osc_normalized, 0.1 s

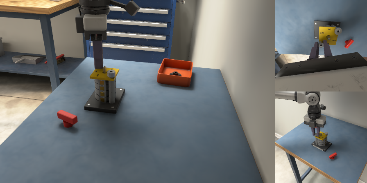R 673 -239 99, 1 0 -100, -14 -99 0, 17. Camera 627 -784 322, 23 84 -49, 97 -25 3

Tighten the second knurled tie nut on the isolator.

[-0.002, 0.001, 0.000, 0.002, 0.004, -0.325, 0.99]
